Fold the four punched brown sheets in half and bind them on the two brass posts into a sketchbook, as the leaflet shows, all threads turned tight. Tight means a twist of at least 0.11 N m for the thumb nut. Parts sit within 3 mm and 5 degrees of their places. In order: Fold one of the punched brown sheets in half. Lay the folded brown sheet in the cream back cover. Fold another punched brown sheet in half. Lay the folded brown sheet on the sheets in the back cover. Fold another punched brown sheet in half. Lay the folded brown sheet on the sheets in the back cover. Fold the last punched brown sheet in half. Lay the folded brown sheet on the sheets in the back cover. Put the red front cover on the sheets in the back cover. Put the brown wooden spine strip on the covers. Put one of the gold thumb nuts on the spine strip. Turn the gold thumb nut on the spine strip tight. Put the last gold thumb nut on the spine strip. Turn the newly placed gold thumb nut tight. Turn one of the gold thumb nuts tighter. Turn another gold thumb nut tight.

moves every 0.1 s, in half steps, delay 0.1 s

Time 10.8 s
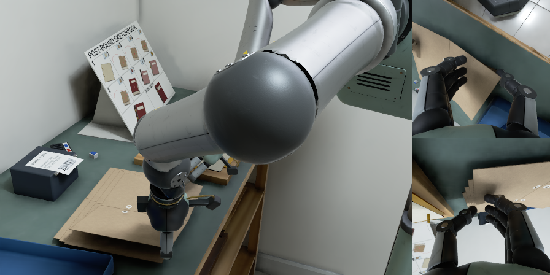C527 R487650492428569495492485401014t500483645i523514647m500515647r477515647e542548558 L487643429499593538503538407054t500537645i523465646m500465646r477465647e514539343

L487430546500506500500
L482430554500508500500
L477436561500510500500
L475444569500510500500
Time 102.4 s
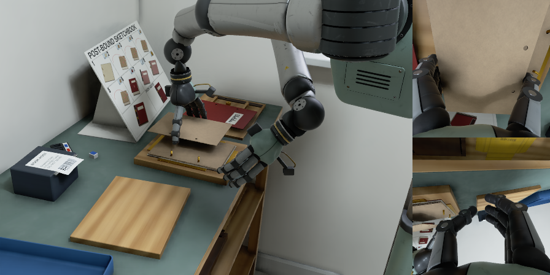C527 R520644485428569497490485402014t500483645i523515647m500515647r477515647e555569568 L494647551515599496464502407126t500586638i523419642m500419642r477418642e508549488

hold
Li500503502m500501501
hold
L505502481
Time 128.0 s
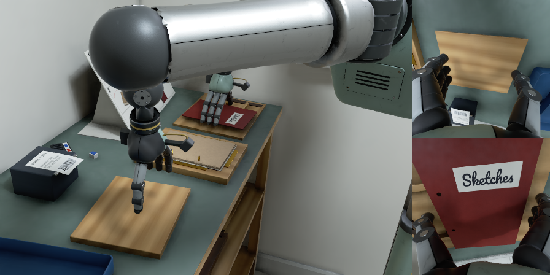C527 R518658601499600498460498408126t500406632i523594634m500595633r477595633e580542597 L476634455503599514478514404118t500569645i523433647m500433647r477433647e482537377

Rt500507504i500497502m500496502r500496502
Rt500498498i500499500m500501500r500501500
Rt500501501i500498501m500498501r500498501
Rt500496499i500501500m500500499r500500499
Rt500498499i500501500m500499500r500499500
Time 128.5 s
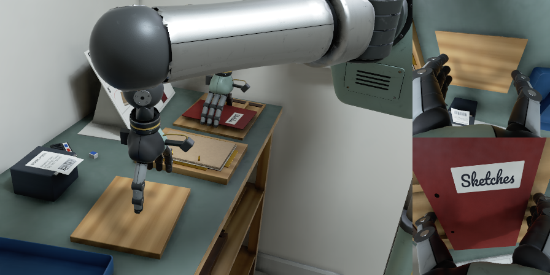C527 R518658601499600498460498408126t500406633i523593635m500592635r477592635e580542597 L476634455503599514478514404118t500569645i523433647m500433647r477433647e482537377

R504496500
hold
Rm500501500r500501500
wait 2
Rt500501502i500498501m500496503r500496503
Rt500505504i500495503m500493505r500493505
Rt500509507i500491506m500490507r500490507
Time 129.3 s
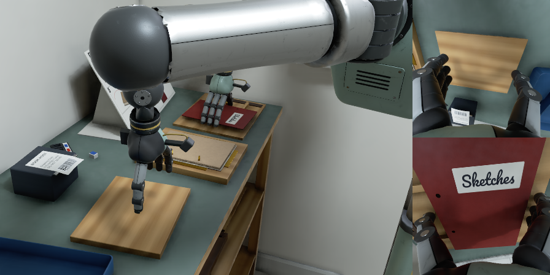C527 R519658601499600498460498408126t500406633i523592635m500591636r477591636e580542597 L476634455503599514478514404118t500569645i523433647m500433647r477433647e482537377

Rt500511507i500489507m500489507r500489507
Rt500511507i500490507m500494504r500494504
R502500499t500501500i500499501m500499500r500500499
Rt500504502i500501499m500498501r500497501
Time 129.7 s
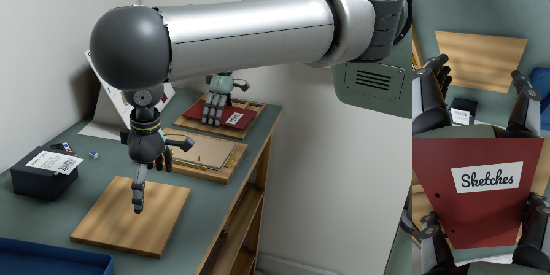C527 R519658601499600498460498408126t500412637i523584641m500584641r477585641e580542597 L476634455503599514478514404118t500569645i523433647m500433647r477433647e482537377

Rt500506504i500499500m500496502r500495502
R502496499t500507504
R502490499i500498501
R502484499r500496502e495486498
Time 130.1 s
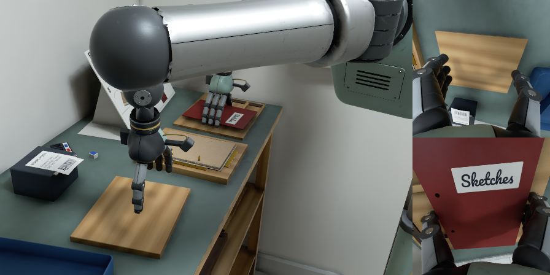C527 R518657601499600498460498408126t500412637i523585640m500584641r477584640e580541597 L476634455503599514478514404118t500569645i523433647m500433647r477433647e482537377

R503478501
R502472499
R503468498
R502470499
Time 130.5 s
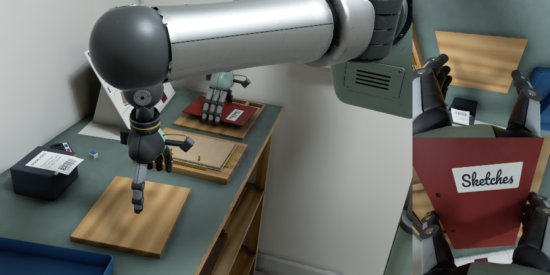C527 R519653601499600498460498408126t500413638i523585640m500585641r477584640e581537598 L476634455503599514478514404118t500569645i523433647m500433647r477433647e482537377

hold
hold
R502498499
hold
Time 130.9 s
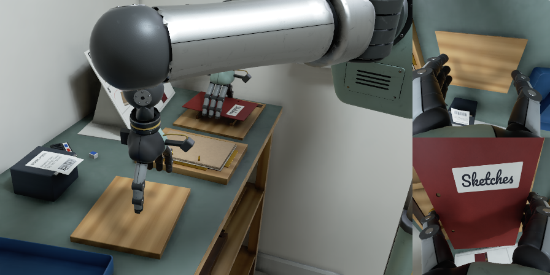C527 R519650601499600498460498408126t500413638i523585640m500585641r477584640e582536598 L476634455503599514478514404118t500569645i523433647m500433647r477433647e482537377

R501492490500492500500
R499482473500478500500
R497478463502462499500
R497484463502446499500
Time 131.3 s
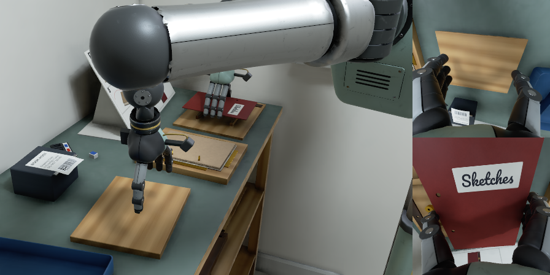C527 R518647596499600498476498403126t500413638i523585640m500585641r477584640e581534598 L476634455503599514478514404118t500569645i523433647m500433647r477433647e482537377

R499492466500438500500
R499494469501436502500e491498496
R500494470501436502500
R499494469500436500500
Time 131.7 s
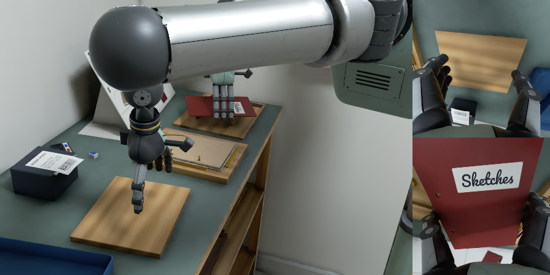C527 R517646589500600499524499403126t500413638i523585640m500585641r477584640e579532597 L476635455503599514478514404118t500569645i523433647m500433647r477433647e482537377

R499492469500436500500t500505503m500495502r500495503
R498494467500436500500e488500495
R499494469500436500500
R499496469500436500500
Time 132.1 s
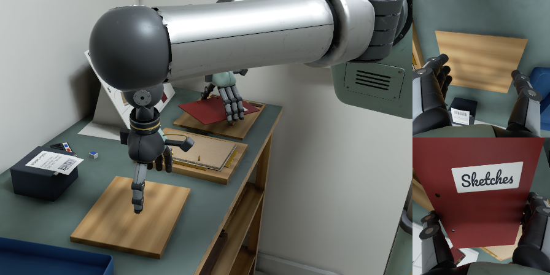C527 R516645583500600500562500421126t500412637i523585640m500584641r477584641e577531596 L476634455503599514478514404118t500569645i523433647m500433647r477433647e482537377

R497494470498436501500
R499494469500436500500e482496489
R500494468500436500500e486504492
R499496469500436500500
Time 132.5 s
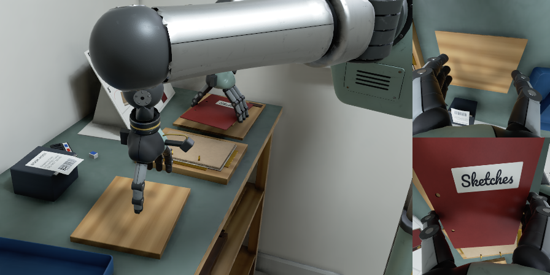C527 R515644575500600500594500466126t500412637i523585640m500584641r477584641e573529593 L476634455503599514478514404118t500569645i523433647m500433647r477433647e482537377

R499498469500436500500
R499496469500436500500
R499496469500436500500e486504492
R499496469500436500500e486508492
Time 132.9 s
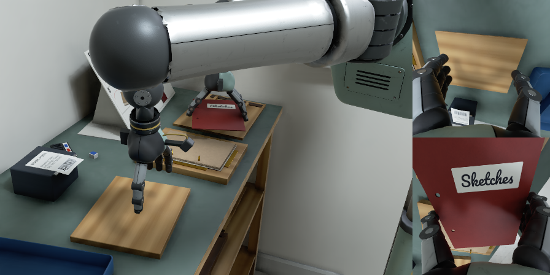C527 R514644568501600501599499514126t500412637i523585640m500584641r477584641e570528591 L476634455503599514478514404118t500569645i523433647m500433647r477433647e482537377

R500498470500436500500e481498486
R499498469500436500500e476488481
R499498469499436498500e476492481
R499498469499436498500e481506486
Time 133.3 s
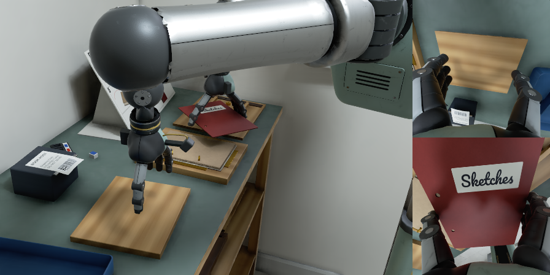C527 R514644561501600501580498560126t500412637i523585640m500584641r477584641e565527588 L476634455503599514478514404118t500569645i523433647m500433647r477433647e482537377

R500500468499436498500e485508490
R498500464498438501500e478498480
R496500456498446501500e473492476
R495502441500460500500
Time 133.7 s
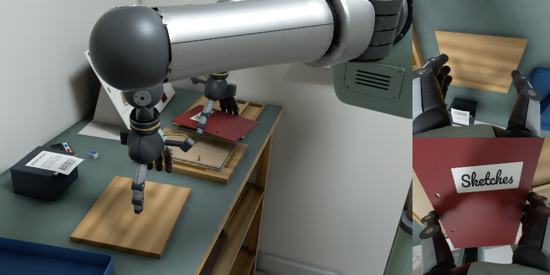C527 R513644553501600501545498589126t500412637i523585640m500584641r477584641e561526584 L476634455503599514478514404118t500569645i523433647m500433647r477433647e482537377

R496502443500476500500
R499500469500490500500
R502498495500498500500
hold
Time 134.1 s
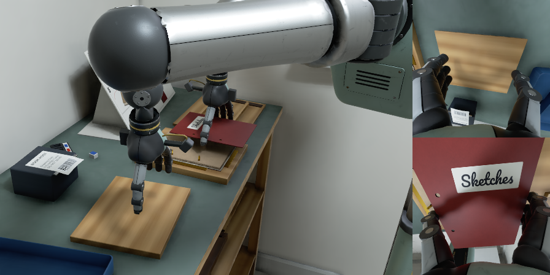C527 R512645545501600502534498594126t500412637i523585640m500584641r477584641e557527580 L475635455503599514478514404118t500569645i523433647m500433647r477433647e482537377

hold
hold
R482506485
R464512472500498500500
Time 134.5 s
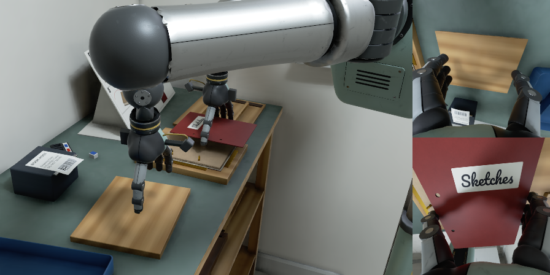C527 R510645544501600502535498594126t500412637i523585640m500584641r477584641e556527579 L476634455503599514478514404118t500569645i523433647m500433647r477433647e482537377

R456516467 L502500499
R457516469
R465514474
R473510481501498502500
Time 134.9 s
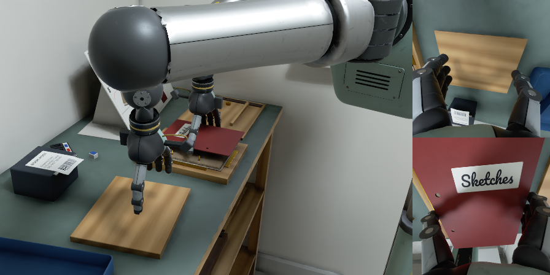C527 R500649538501600502534498594126t500412637i523585640m500584641r477584641e548532570 L475635455503599514478514404118t500569645i523433647m500433647r477433647e482537377

R482508485
R488506491
R495504496
R501506497i500499500r500496501
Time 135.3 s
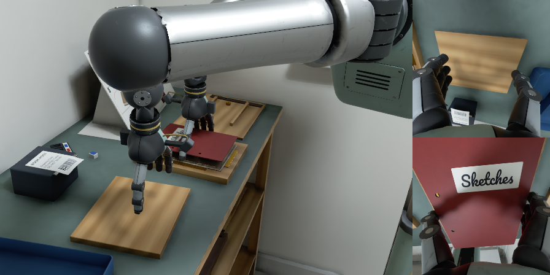C527 R497651535501600502533497594126t500412637i523585640m500584641r477584641e546534567 L476635455503599514478514404118t500569645i523433647m500433647r477433647e482537377

R503506501
R503506501
R503506501
R503506501
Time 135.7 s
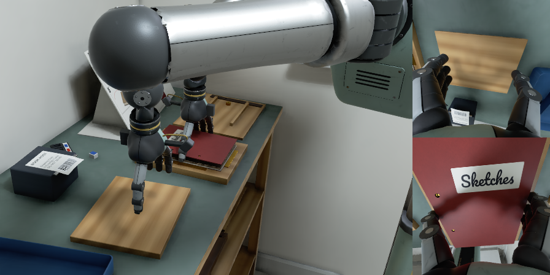C527 R497653535501600502533497594126t500412637i523585640m500584640r477584640e545535567 L476635455503599514478514404118t500569645i523433647m500433647r477433647e482537377

R503506501
R503506501
R503504501
hold
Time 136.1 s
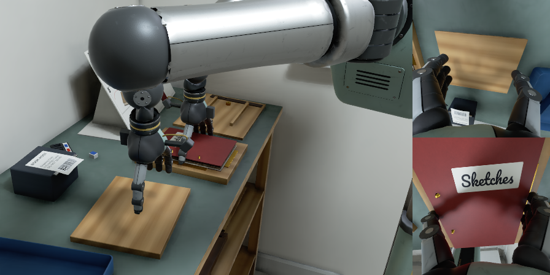C527 R497654535501600502533497594126t500412637i523585640m500584640r477584640e545536566 L476635455503599514478514404118t500569645i523433647m500433647r477433647e482537377

hold
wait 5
Rt500503501m500498501r500498501
Rt500501500i500500501m500500501r500500501
Rt500499500i500501500m500501500r500501500
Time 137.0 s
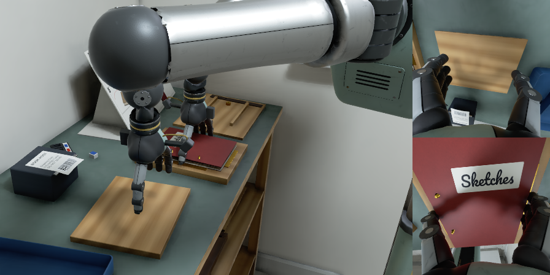C527 R497654535501600502533498594126t500412637i523585640m500584640r477584640e545536566 L476635455503599514478514404118t500569645i523433647m500433647r477433647e482537377

Rt500499499i500501499m500501499r500501499
Rt500499499i500501498
Rt500496496i500506495m500506495r500506495
Rt500493495i500509494m500509494r500509494
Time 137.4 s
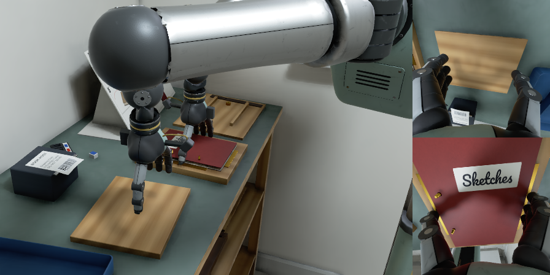C527 R497654535501600502533497594126t500411636i523586639m500585640r477585639e545536566 L476635455503599514478514404118t500569645i523433647m500433647r477433647e482537377

Ri500507496
hold
hold
Rm500501499
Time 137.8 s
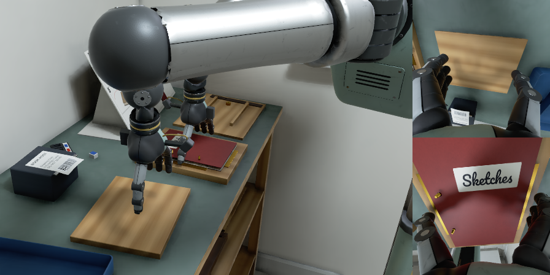C527 R497654535501600502533497594126t500405632i523594634m500594634r477594634e545536566 L476635455503599514478514404118t500569645i523433647m500433647r477433647e482537377

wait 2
R504490500
R504482500502500499500
R508470514503500498500
R514460529504500500500
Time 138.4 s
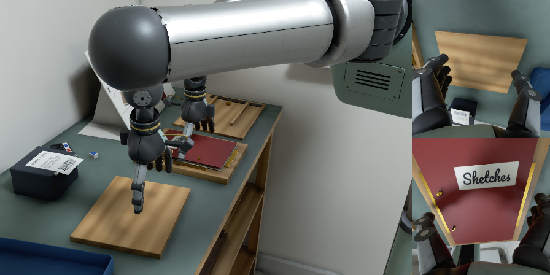C527 R498651536502600504533496594126t500405632i523594634m500594634r477594634e546533567 L476635455503599514478514404118t500569645i523433647m500433647r477433647e482537377

R514456538504500500500
R515460535503500498500
R510476522
R504490507
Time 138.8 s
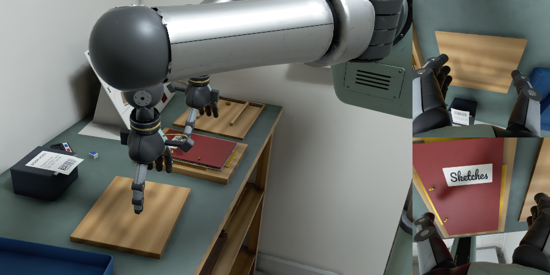C527 R500643543502600506533494594126t500405632i523594634m500594633r477594634e549527571 L476635455503599514478514404118t500569645i523433647m500433647r477433647e482537377

hold
hold
hold
Rt500503502i500502499m500497502r500502499
Rt500509507i500503499m500491507r500505498
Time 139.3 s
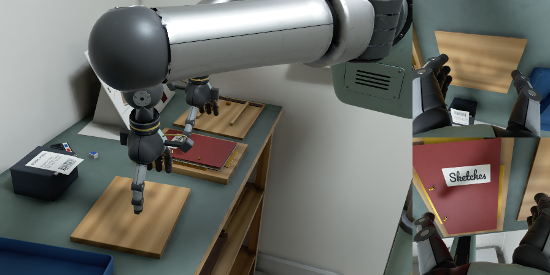C527 R500643543502600506533493594126t500405632i523594634m500594634r477594634e549527571 L476635455503599514478514404118t500569645i523433647m500433647r477433647e482537377

Rt500515511i500505498m500484511r500506498
Rt500517511i500506497m500483511r500506497
hold
Ri500502498
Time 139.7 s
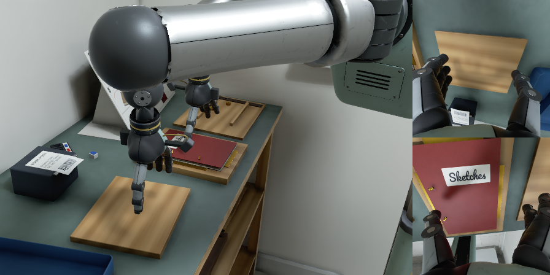C527 R500643543502600506533493594126t500419642i523601630m500579644r477602630e549527571 L476635455503599514478514404118t500569645i523433647m500433647r477433647e482537377

Rt500504502m500497501
Ri500501499
R506498506501506502500t500503500m500498500
R512498530499534503500t500506500m500495500
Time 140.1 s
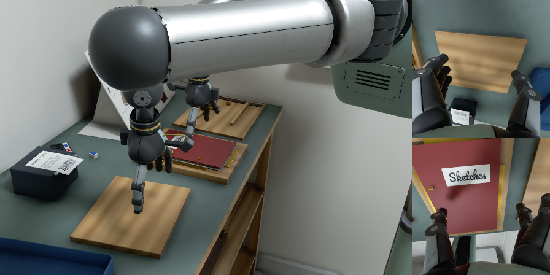C527 R500643543502600506533493594126t500424645i523603629m500574647r477602629e549527571 L476635455503599514478514404118t500569645i523433647m500433647r477433647e482537377

R522498556498566505500t500508500m500492500
R527498569498580505500t500505500m500495500
R527498569497582504500t500504500m500496500
R524496567497582504500t500503500m500497500
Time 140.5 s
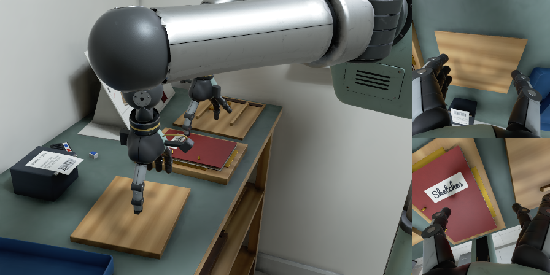C527 R504643555502600504574496567117t500432645i523603629m500566647r477602629e559530583 L476635455503599514478514404118t500569645i523433647m500433647r477433647e482537377

R525496566500580504500t500503500m500497500
R526498568499582503500t500501501i500499501m500496501e547512538
R525500566497582502500t500507502i500495504m500487502r500498502e544510533
R526500570497582502500t500501500i500499500m500500499r500500499
